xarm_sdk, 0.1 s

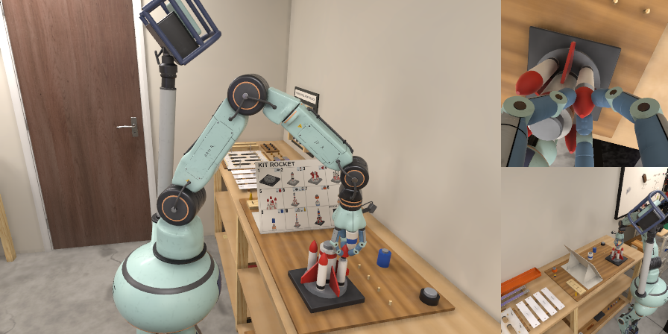R 450 -168 1036, 6 6 -100, -25 -96 -7, 19, tips 0 -18 147, 14 9 147, -15 8 147. Base. Camera -32 -922 1595, 23 91 -34, 97 -23 2
arm.set_servo_cartesian([450.5, -167.9, 1036.3, -175.8, -2.4, -15.0])
arm.set_gripper_position(113)
arm.move_thumb(0.0, -18.5, 146.7)
arm.move_index(14.2, 8.7, 146.8)
arm.move_middle(-14.9, 8.5, 146.8)
base.move(0.0, 0.0, 0.0)

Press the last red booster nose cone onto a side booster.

arm.set_servo_cartesian([450.5, -167.9, 1036.3, -175.7, -2.4, -15.0])
arm.set_gripper_position(25)
arm.move_thumb(0.0, -12.3, 144.5)
arm.move_index(5.1, 3.3, 142.6)
arm.move_middle(-6.0, 4.1, 142.8)
base.move(0.0, 0.1, 0.0)
